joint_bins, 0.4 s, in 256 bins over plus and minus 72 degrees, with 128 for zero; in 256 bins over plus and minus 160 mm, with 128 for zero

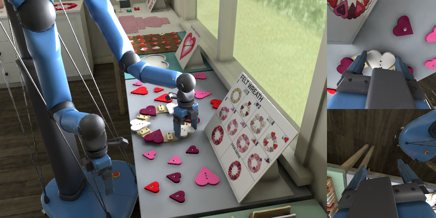R joints 43 -7 120 0 -114 92, 301 -419 67, 0 0 -100, -72 70 0, 90. L joints -31 29 68 0 -97 -8, 530 -58 38, 0 0 -100, -64 -77 0, 82. Torso joints 648. Base. Camera 670 -1087 795, -19 83 -53, 98 19 -4

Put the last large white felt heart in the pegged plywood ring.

128 128 128 128 128 128 245 128 128 125 128 132 128 222 128 128 128 128
